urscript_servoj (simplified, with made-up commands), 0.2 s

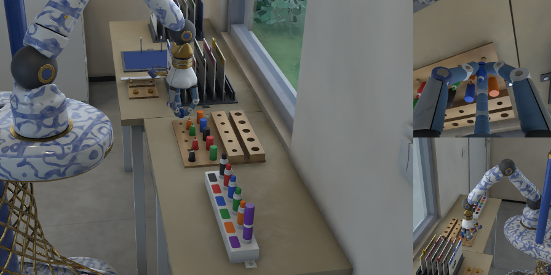R joints -60 35 -17 111 17 37 -30, 356 314 47, -1 0 -100, 46 89 -1, 11, tips 0 -14 146, 11 6 145, -12 7 146. Torso joints 509. Base. Camera 758 -1243 867, -18 85 -49, 98 22 3
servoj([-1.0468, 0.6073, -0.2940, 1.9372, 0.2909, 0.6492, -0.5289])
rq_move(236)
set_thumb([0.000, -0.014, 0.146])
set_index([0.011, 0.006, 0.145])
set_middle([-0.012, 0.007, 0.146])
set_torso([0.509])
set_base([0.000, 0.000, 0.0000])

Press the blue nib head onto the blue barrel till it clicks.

servoj([-1.0052, 0.5212, -0.3122, 1.9484, 0.2446, 0.7206, -0.5860])
rq_move(255)
set_thumb([0.000, 0.002, 0.138])
set_index([-0.008, -0.004, 0.134])
set_middle([0.007, -0.006, 0.134])
